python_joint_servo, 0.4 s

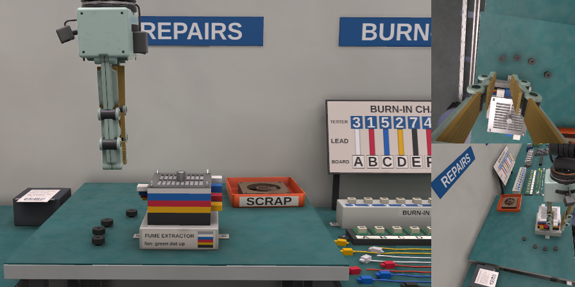R joints 21 45 95 0 40 -22, 796 -303 162, -1 0 -100, 1 -100 0, 32. Torso joints 163. Base. Camera 613 602 334, 1 -99 -17, -100 -1 0
arm.servo_j([0.375, 0.789, 1.659, -0.006, 0.705, -0.381])
arm.gripper.move(0.032)
torso.move(0.163)
base.move(0.000, 0.000, 0.000)

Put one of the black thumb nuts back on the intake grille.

arm.servo_j([0.354, 0.867, 1.612, 0.001, 0.663, -0.366])
